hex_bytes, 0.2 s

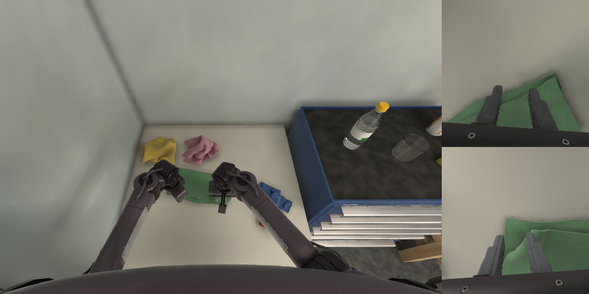R 13 786 310, 0 100 4, -100 0 1, 28. L -175 794 323, 0 100 3, -72 -2 69, 34. Base. Head 0 54. Camera 1643, 0 81 58, 100 0 0

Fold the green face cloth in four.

800800800800800800BF17F07CA7EF80E7F9649BB7800800800800800
